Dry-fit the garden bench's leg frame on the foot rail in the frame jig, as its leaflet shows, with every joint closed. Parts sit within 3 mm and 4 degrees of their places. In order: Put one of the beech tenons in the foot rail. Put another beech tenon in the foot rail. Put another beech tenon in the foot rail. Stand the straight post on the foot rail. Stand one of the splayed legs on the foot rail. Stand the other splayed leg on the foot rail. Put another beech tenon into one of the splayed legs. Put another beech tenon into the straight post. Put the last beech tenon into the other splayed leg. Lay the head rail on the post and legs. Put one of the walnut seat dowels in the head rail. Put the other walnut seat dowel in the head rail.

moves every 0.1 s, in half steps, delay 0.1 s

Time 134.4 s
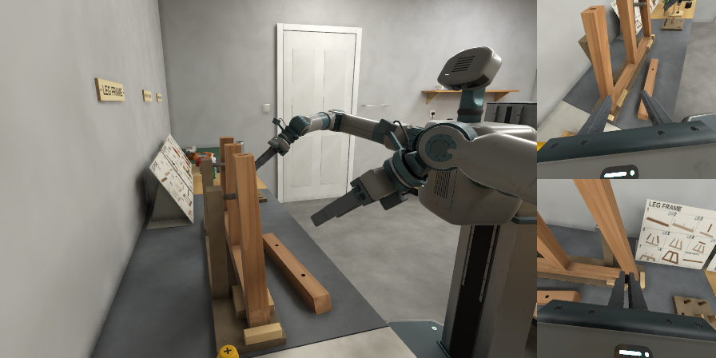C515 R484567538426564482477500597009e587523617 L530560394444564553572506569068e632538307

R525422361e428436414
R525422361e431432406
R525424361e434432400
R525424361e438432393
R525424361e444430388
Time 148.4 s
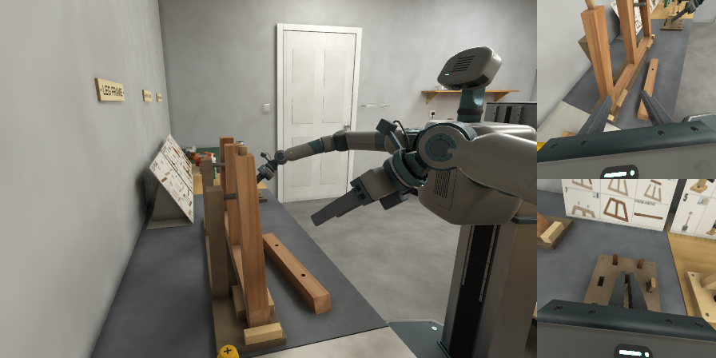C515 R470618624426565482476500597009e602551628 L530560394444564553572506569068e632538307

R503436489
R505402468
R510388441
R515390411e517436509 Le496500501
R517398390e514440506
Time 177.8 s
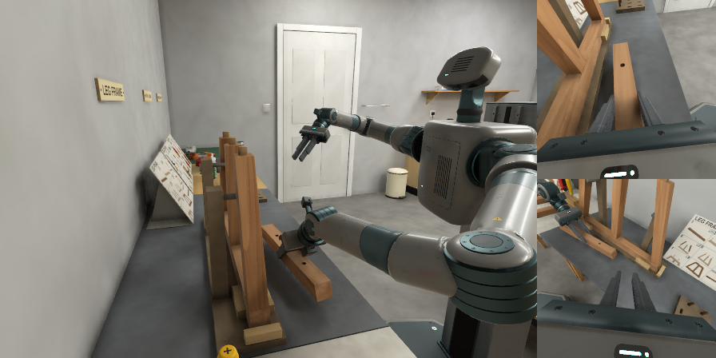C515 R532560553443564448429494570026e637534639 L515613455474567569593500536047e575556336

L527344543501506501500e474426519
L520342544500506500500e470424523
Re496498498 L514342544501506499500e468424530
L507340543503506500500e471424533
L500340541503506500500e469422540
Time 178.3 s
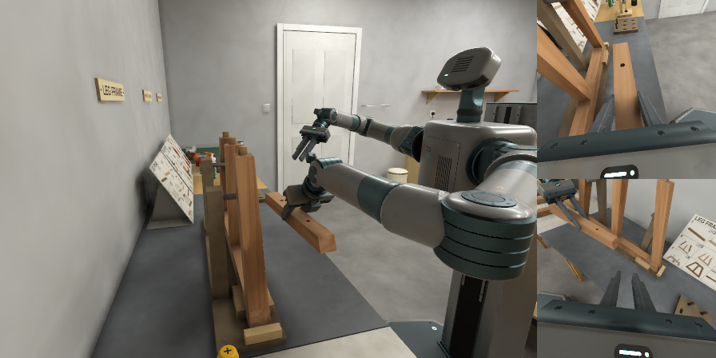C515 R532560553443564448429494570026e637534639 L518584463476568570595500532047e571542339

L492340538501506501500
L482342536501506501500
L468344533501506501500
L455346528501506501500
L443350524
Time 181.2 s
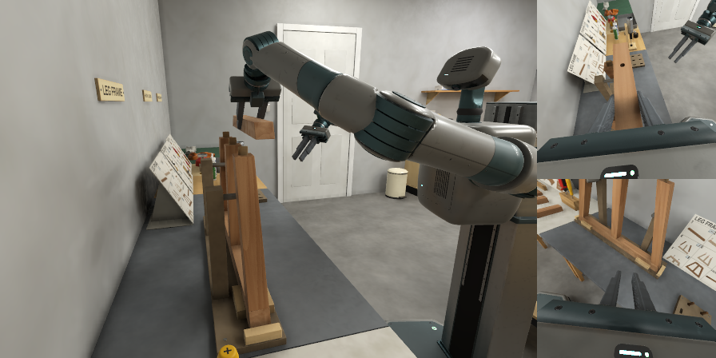C515 R532560553443564448429494570026e637534639 L485518474483567572597500523047e554510374

L441506484
L447506484
L464510488
L478510491
L492508494
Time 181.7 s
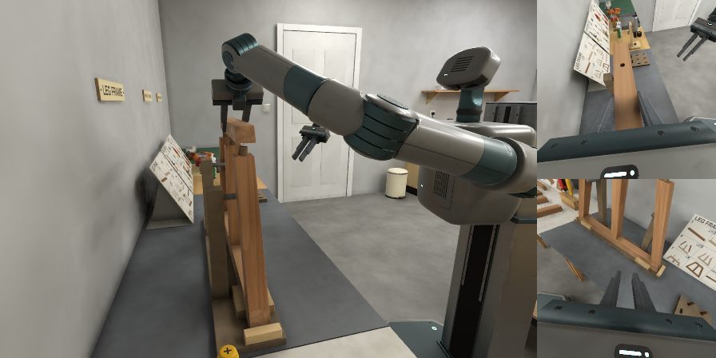C515 R532560553443564448429494570026e637534639 L474520472483567572597500523047e551511381

L497504497
hold
hold
hold
hold
L504496496
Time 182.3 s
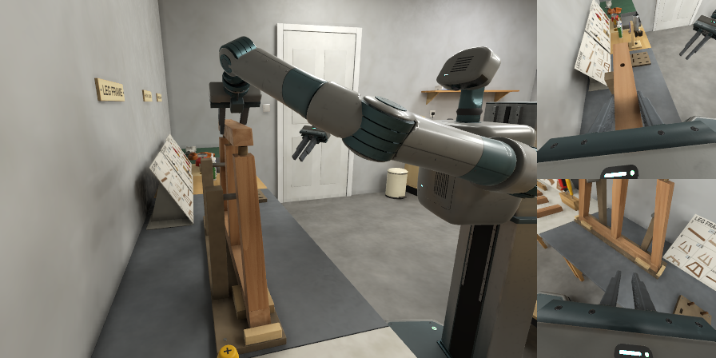C515 R532560553443564448429494570026e637534639 L473521472483567572597500523047e550512382

hold
L506498497
L504502499
L504508499
L503510497
L503512497
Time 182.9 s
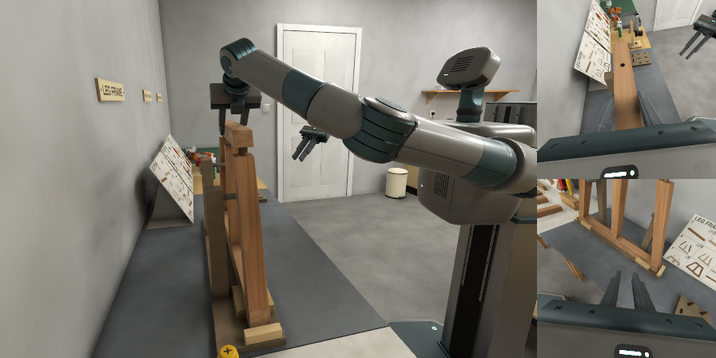C515 R532560553443564448429494570026e637534639 L473522472483567572597500523047e550513381

L504512496
L504512496
L504512496
L503512497
L503512497
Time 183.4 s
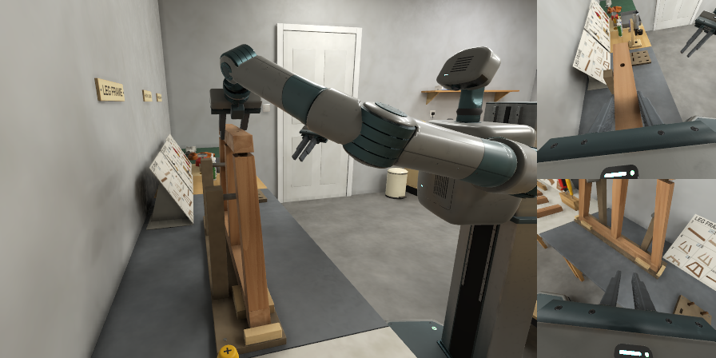C515 R532560553443564448429494570026e637534639 L473525472483567572597500523047e550515380

L503512497
L503512497500500500525
hold
hold
hold
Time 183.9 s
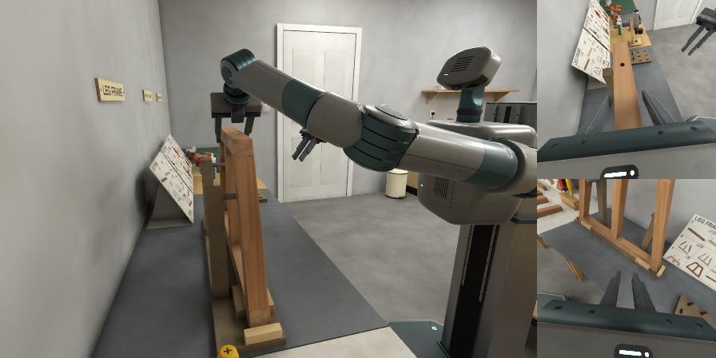C515 R532560553443564448429494570026e637534639 L473528472483567572597500523072e550516379

hold
hold
hold
R484508512500506500508 L506470486
R465520527500514500500 L512440472
R442536544497522500500 L525406457500498500500
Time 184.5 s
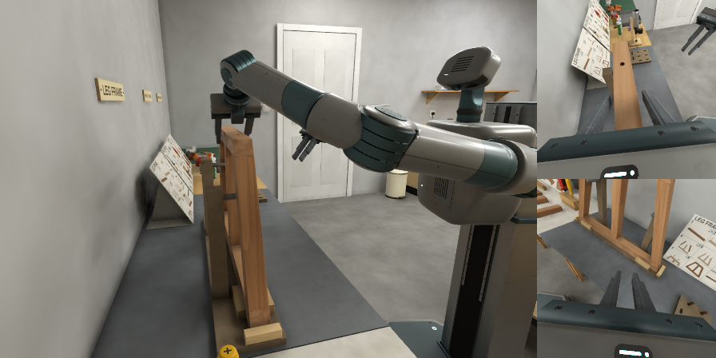C515 R532560553443564448429494571026e637534639 L473528471483567572597500523072e550516379

R426544556497528500500 L544394445500496500500
R416552565497532500500 L578410440501492501500
R410554571500536500500 L608438437500488503500e559474390
R407558574500538500500 L628472432500484503500e572494364
R404558574500538500500 L638496425500484503500e584500358
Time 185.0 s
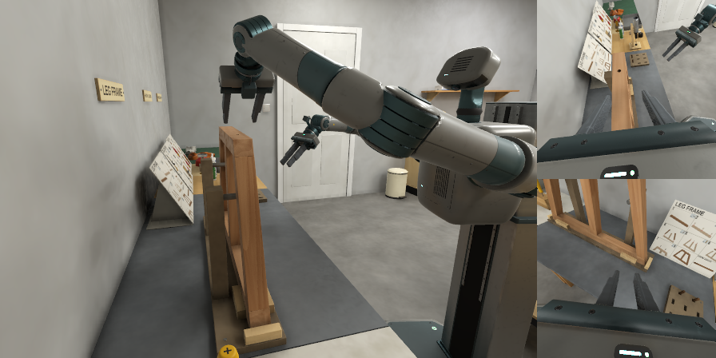C515 R518569564436564458443496582034e633534638 L482512462480567572596501527072e556508370

R404558576499538501500e447488487 L634520418501482501500e589518358
R403558578499538501500 L626538409501480501500
R404560579499538501500 L609558400500480500500
R406560578500538500500 L594572392500478500500
R406560578500538500500 L577586386500480500500
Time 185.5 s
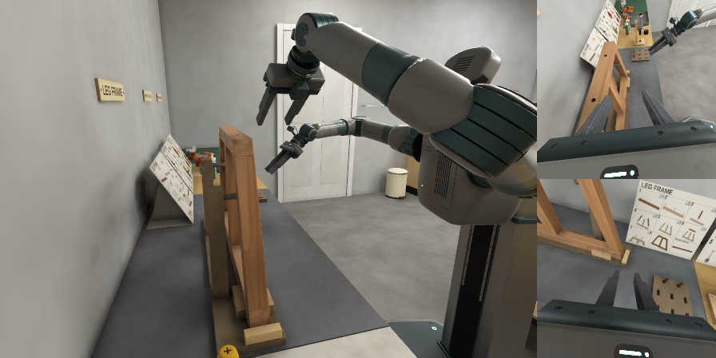C515 R499581579427564474464497593034e624533636 L506514447469566568592503539072e574511342

R406558578500538500500 L564596385501478501500
R406558578499538501500 L556600384501480501500
R406558578499538501500e417506468 L552602383501478501500
R407558576497538500500 L550602384499478501500
R409556575499536499500 L547602384499478501500
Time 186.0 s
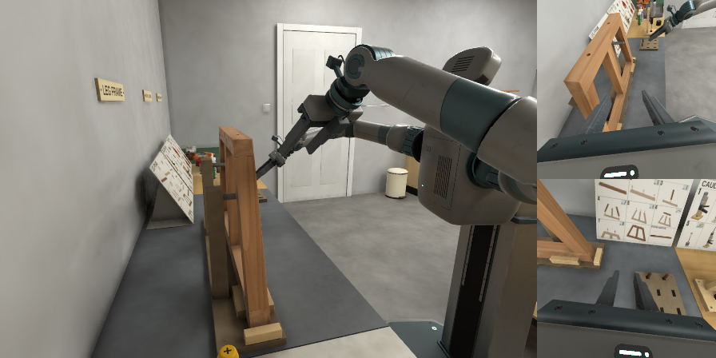C515 R481593593424564491487499599034e610534632 L518532425458565563585504552072e594523322

R414552572500534500500 L546600388499480501500
R422548566500532500500 L543596394500480503500
R432542559499528501500 L540586405500482503500
R442536549499526501500 L536574416500484500500
R453528541500522500500 L530558433500488500500
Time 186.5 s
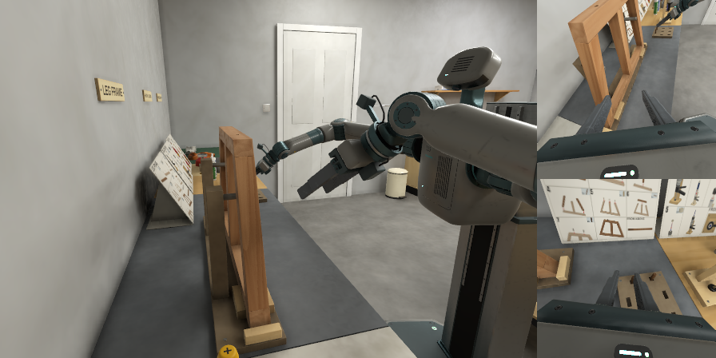C515 R465603607424565507509500600034e596536625 L526551404448564557577506564072e619534310

R464522531501516501500e456508470 L523544448500490500500
R477512522501510501500e470502479 L515530467
Re483502488
hold
R500500503500502500500 L503500497
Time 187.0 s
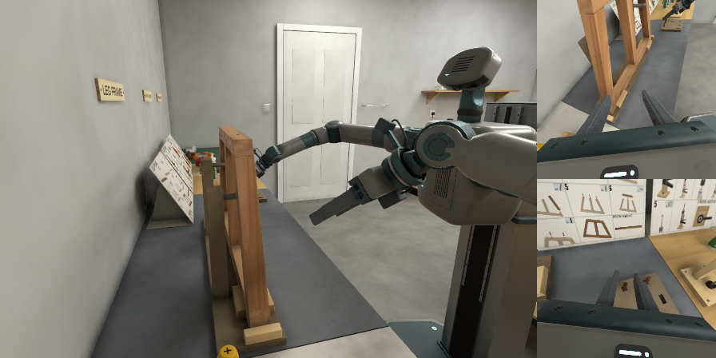C515 R458608613425564514519500598034e589538620 L530560395445564553572505569072e631538307

hold
hold
hold
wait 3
L500498503
R501498501
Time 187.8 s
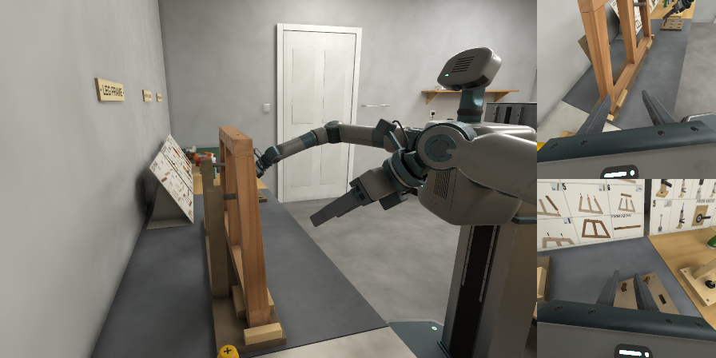C515 R458608613425564515520500598034e588539620 L530560394445564553572505569072e632538307

hold
hold
R503498500
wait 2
R503514500
R503532500500500500490
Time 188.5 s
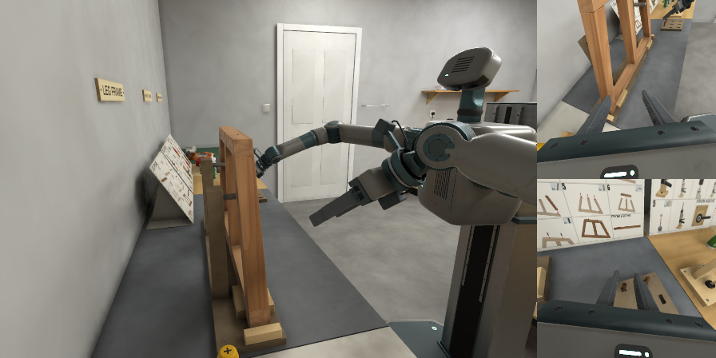C515 R458608613425564515520500598034e588539620 L530560394445564553572505569072e631538307

R503544500
R501546499
R501540499
R501532499500500500500
R503520500
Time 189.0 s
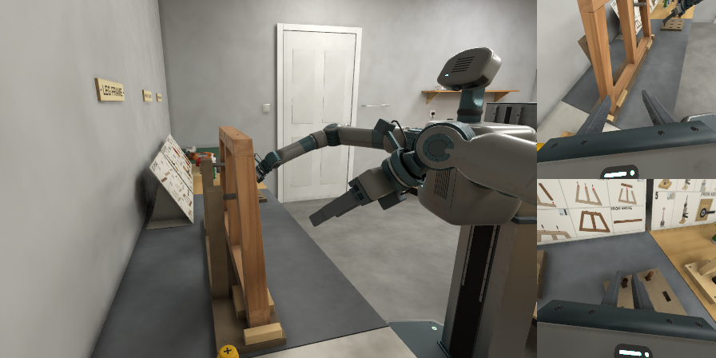C515 R458615613425565515520500598024e587542619 L530560395445564553572505569072e631538307

R503510500
hold
R503500500500500500476
hold
hold
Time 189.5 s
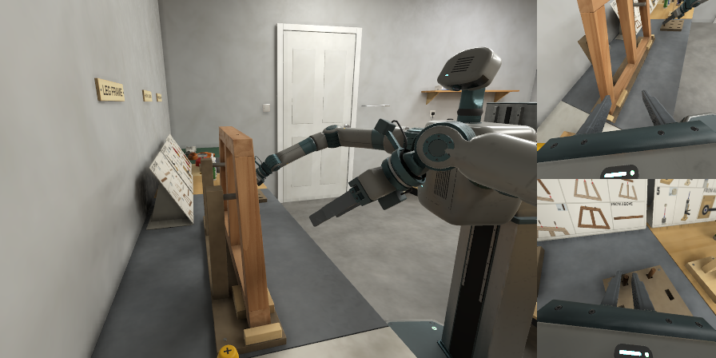C515 R458618613425565515520500598012e587544619 L530560395445564553572505569072e631538307

hold
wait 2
R501468499
R503438492500498500500e503464503 Le496498501
R507402472500496500500
R514386448500492500500
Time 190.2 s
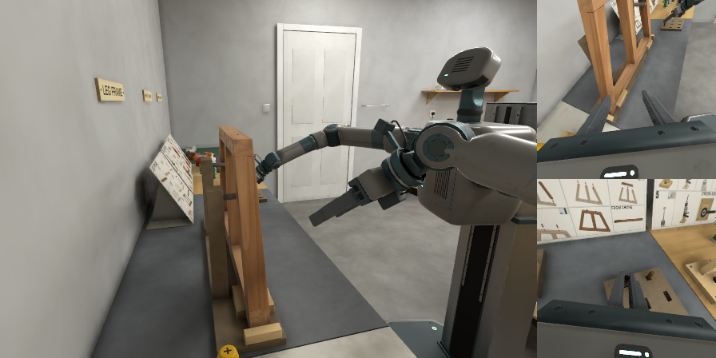C515 R458614613425565515519500598011e587543619 L530560395445564553572505569072e631538307

R522384419500486500500
R529390399500482500500 L503498500
R532396385500480500500e511450503
R533400378500480500500
R535402374499480499500
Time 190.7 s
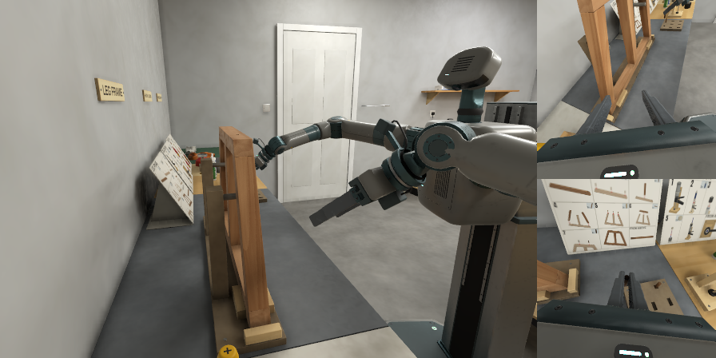C515 R462593596424564508510500599011e591533622 L530560395445564553572505569072e631538307

R535404374499478499500
R535402374499478499500e495452489
R535404374500478500500e492450486
R535402374500478500500
R536402375500478500500
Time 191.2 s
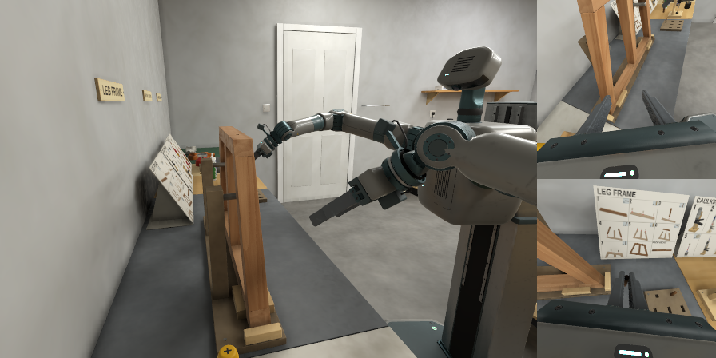C515 R468575572424565497496500600011e592524621 L530560395445564553572505569072e631538307

R536402375500478500500
R536402375500480500500e480446470
R536404375500480500500e476446465
R535402374500480500500e474442461
R535404374500478500500e473442457
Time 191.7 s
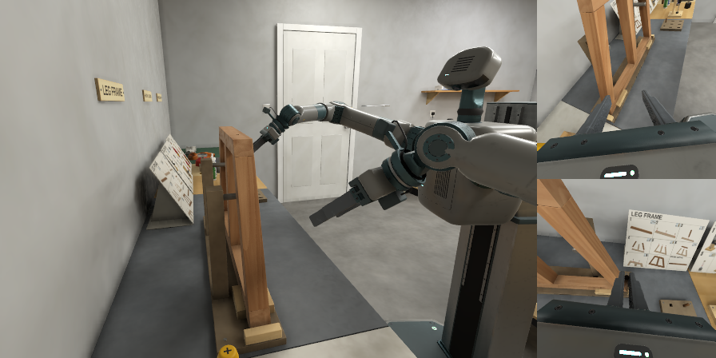C515 R475556548425564487483500599011e589514616 L530560394445564553572505569072e631538307

R535404374500478500500e472440452
R535406374500478500500e470440448
R534404372500478500500e469442444
R531406369499478499500e467442438
R528408369499478499500e465444434
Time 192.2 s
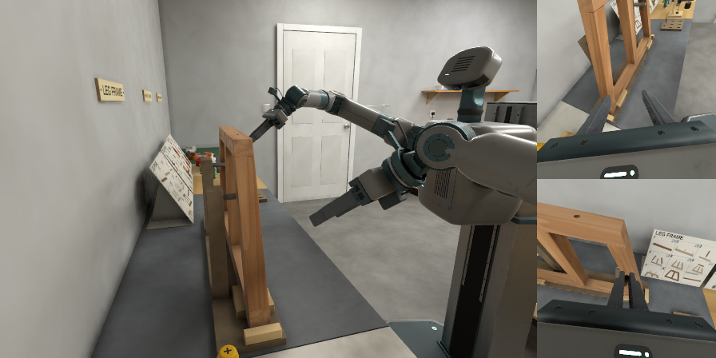C515 R480538524427565477469500595011e584503607 L530560394445564553572505569072e631538307

R525408366499478501500e465444428
R524410368499478501500e467446424
R524410368499478501500
R524410368499478501500
R522410366499478501500
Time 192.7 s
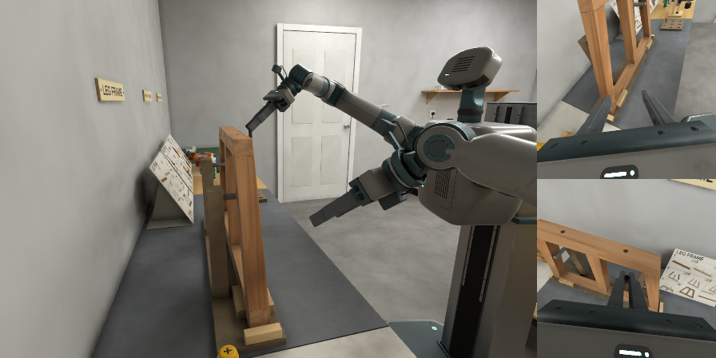C515 R485521499432565466456500590011e577492594 L530560394445564553572505569072e631538307

R520412366499478501500
R511420363499478501500e465460398
R497432363499478501500
R473456369500480500500
R451478378499482501500
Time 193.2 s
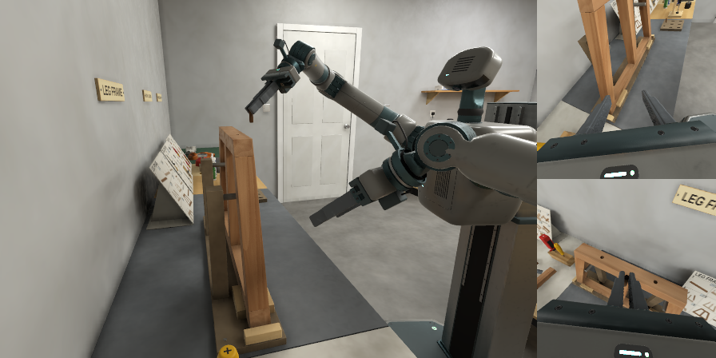C515 R486506472437565457444500583011e571483576 L530560394445564553572505569072e631538307

R437498398499488501500
R432504419
R440506442500496503500
R450504459
R468502478
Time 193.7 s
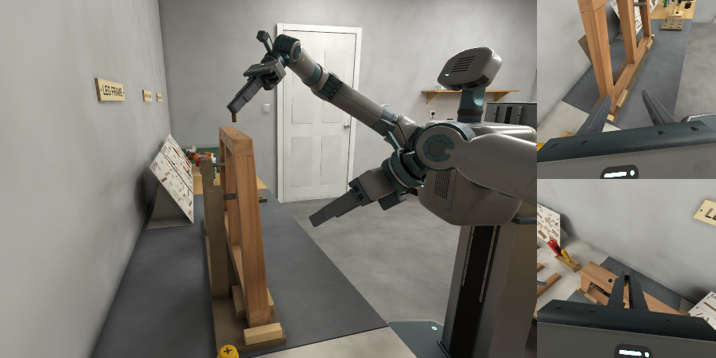C515 R475506454441565452438500578011e562485556 L530560394445564553572505569072e631538307

hold
R494498497499500501500
hold
hold
hold
R503498503
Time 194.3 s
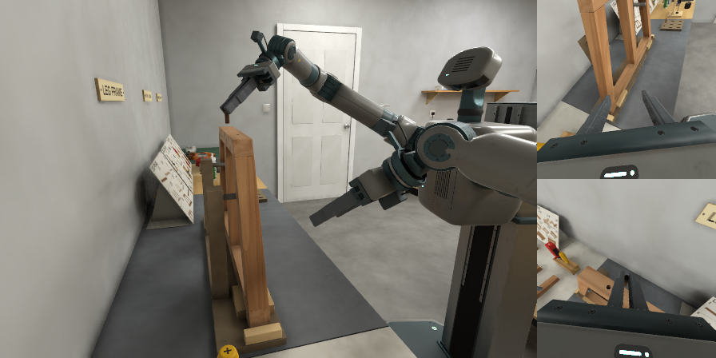C515 R471506452440564452437500578011e560487551 L530560394445564553572505569072e631538307

hold
hold
hold
hold
R503498506
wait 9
R516502485
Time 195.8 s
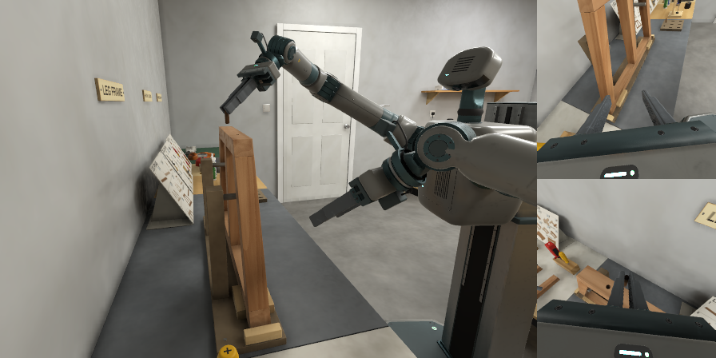C515 R471506452440564452437500578011e560487552 L530560394445564553572505569072e631538307

R531506468501500499500
R541514456
R544520453
R534524466501500499500
R522526479
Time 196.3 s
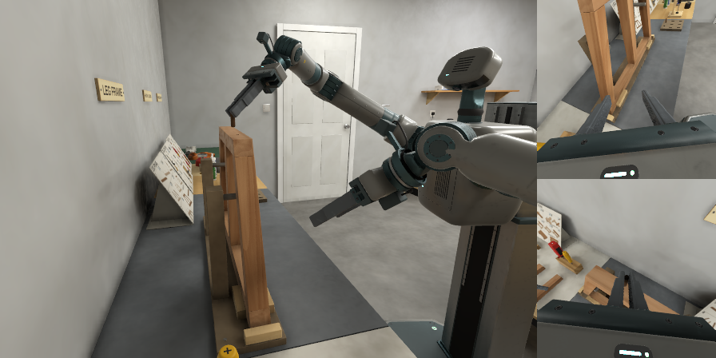C515 R477509446441565453438500578011e560486549 L530560394445564553572505569072e631538307

R512520492
hold
hold
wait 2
R504498502
R504500502
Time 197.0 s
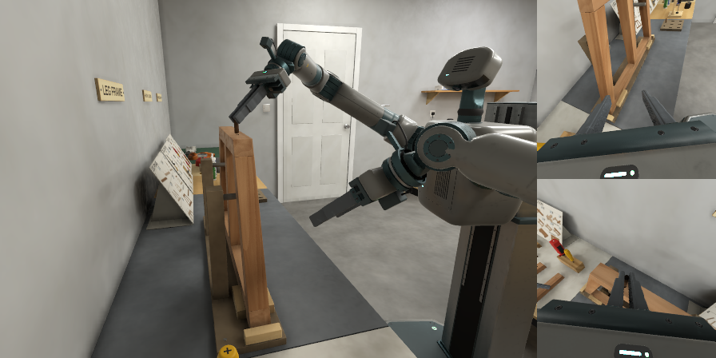C515 R478512444441565453438500578011e560486548 L530560394445564553572505569072e631538307

R504504502
R504508502
R503510503
R503512503
R503514503e497502500
R503516503
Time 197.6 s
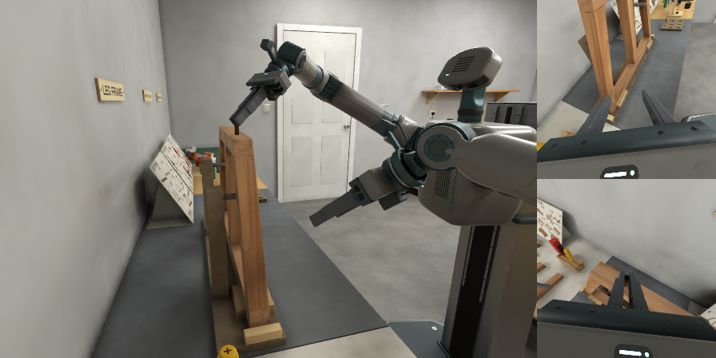C515 R478514444441565453438500578011e560486549 L530560394445564553572505569072e631538307

R503516503
R504514502
R504514502
R504514502500500500517
hold
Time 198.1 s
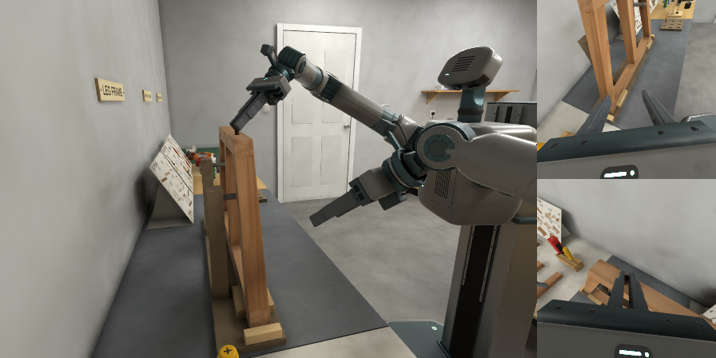C515 R479517444441565453438500578011e559487550 L530560394445564553572505569072e631538307

hold
hold
hold
hold
R514472515
R527450529
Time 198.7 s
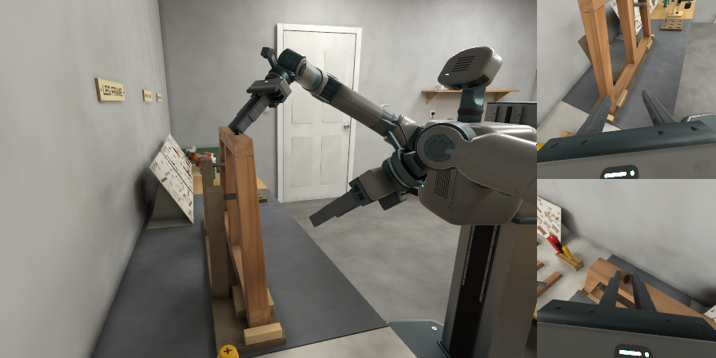C515 R479518444441565453438500578028e559487550 L530560394445564553572505569072e631538307

R542438559500504500500
R553444588500508500500
R553470618500512500500
R545498639500514500507e547492615
R534524650500518500500e547506620
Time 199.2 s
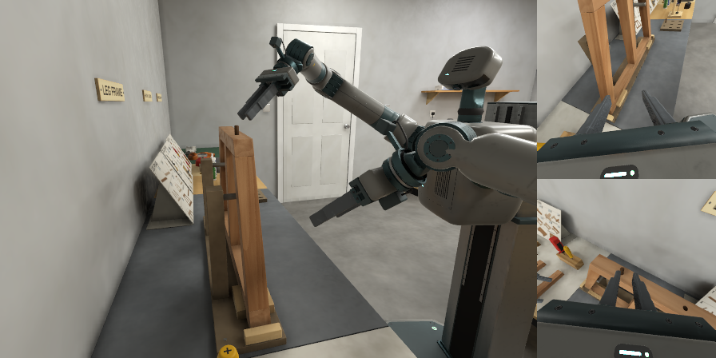C515 R485510455439565455440500580028e565482560 L530560394445564553572505569072e631538307

R522540652499518499500e545518617
R510552650499520499500e541530610
R500560649499520499500e536538603
R491568645501520499500e534544594
R486572642501518499500e531550589
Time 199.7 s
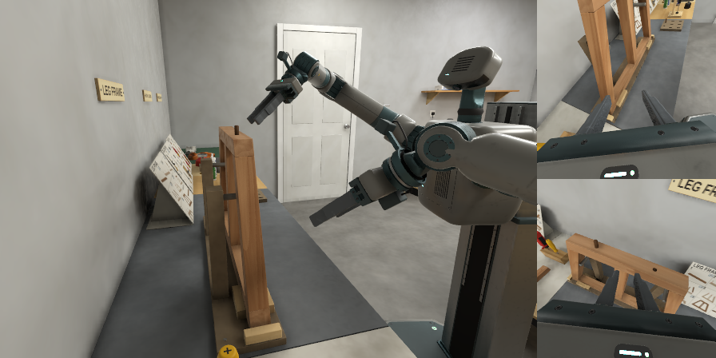C515 R489517483434565462450500587035e574485583 L530560394445564553572505569072e631538307

R480576639501518499500e530554582
R477578639500518500500e530556579
R475578639500520500500
R473580638500520500500
R472582636500520500500
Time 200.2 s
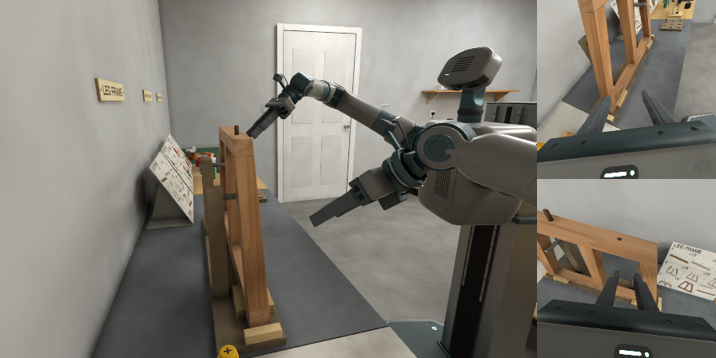C515 R485531509430565470461500592035e580495599 L530560394445564553572505569072e631538307

R470582635500518500500e529558557
R468582635500518500500
R468582635500518500500
R468582635501520501500
R468584635501520501500e523556539
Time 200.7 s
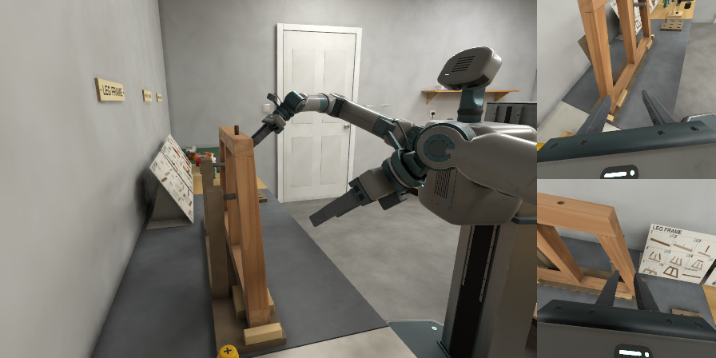C515 R478547535427565479473500596035e586507611 L530560394445564553572505569072e631538307

R468584632501520501500e523554536
R468582635500520500500e520550530
R468582632500518500500e520548527
R468582635500518500500e516546523
R469582633500518500500e514546520
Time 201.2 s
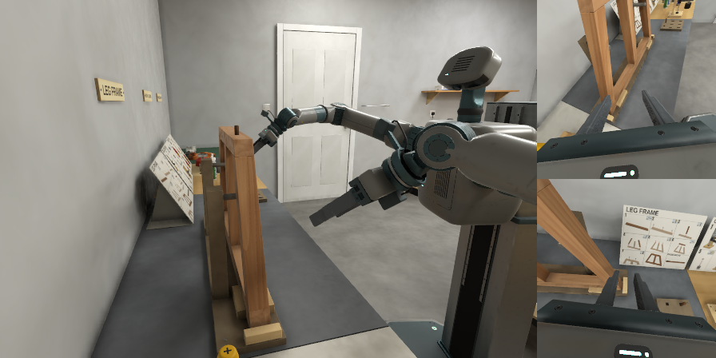C515 R472563560425565489485500599035e591517619 L530560394445564553572505569072e631538307

R469582633501520501500e511546517
R469582633500520503500e507542513
R469582633500520503500
R469582633501520501500
R469582633500518500500
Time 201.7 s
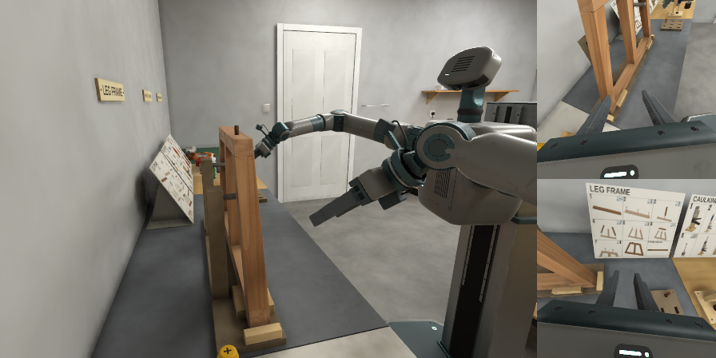C515 R465579585424565498497500600035e594525622 L530560395445564553572505569072e631538307

R469582633500518500500e485536495
R468582632501518501500
R469578628501518501500
R471574621501518501500
R476564608501516501500
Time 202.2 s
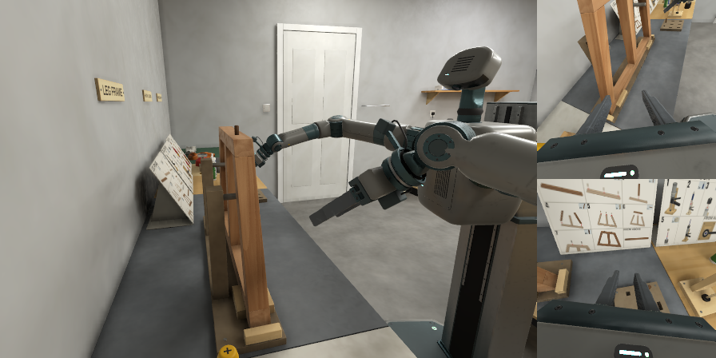C515 R459595610424565507509500600035e592533622 L530560395445564553572506569072e631538307

R479556594501514501500
R484544576501512501500
R487534559501510501500
R492520538e479510484
hold
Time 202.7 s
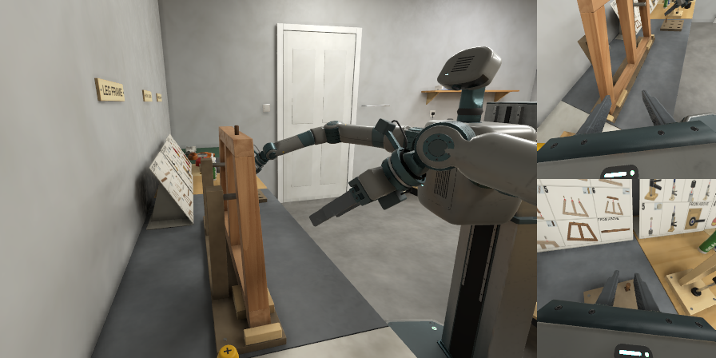C515 R454607628425564514518500598035e587539619 L530560395445564553572506569072e631538307

R500502508
hold
hold
hold
hold
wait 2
